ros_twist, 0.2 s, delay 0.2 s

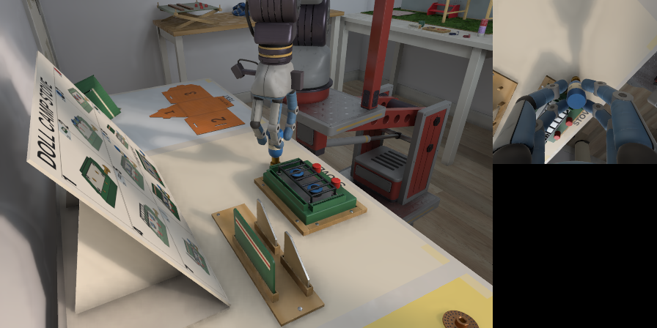R 598 253 77, 0 0 -100, -88 -47 0, 20, tips 18 -18 147, 18 18 146, -18 18 146, -18 -18 147. Base. Camera 985 760 393, -46 -73 -51, -84 55 -4

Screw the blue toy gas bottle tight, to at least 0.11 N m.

twist: {linear: {x: 0.000, y: 0.000, z: 0.000}, angular: {x: 0.00, y: 0.00, z: 0.00}}
gripper: {position: 0.006}
thumb: {thumb_x: 0.000, thumb_y: 0.016, thumb_z: 0.000}
index: {index_x: 0.000, index_y: -0.017, index_z: 0.000}
middle: {middle_x: 0.000, middle_y: 0.000, middle_z: 0.000}
ring: {ring_x: 0.000, ring_y: 0.011, ring_z: 0.001}
cmd_vel: {linear: {x: 0.000, y: 0.000}, angular: {z: 0.00}}
